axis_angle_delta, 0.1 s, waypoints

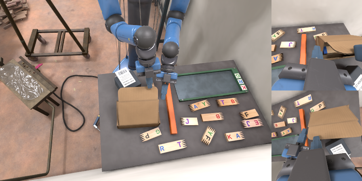R 549 53 1083, 32 18 -93, 16 -98 -13, 0. L 574 129 1009, 80 -7 -60, -13 -99 -6, 0. Base. Camera 855 -21 1662, -43 2 -90, -3 100 3

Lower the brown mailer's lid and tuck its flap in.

right position: 0.1 0.0 -0.1; rotation: -0.56 -0.67 -0.49 0.6; gripper: 0.0
left position: 4.8 2.4 -0.2; rotation: 0.30 0.08 -0.95 21.7
base: 0.0 0.0 0.0
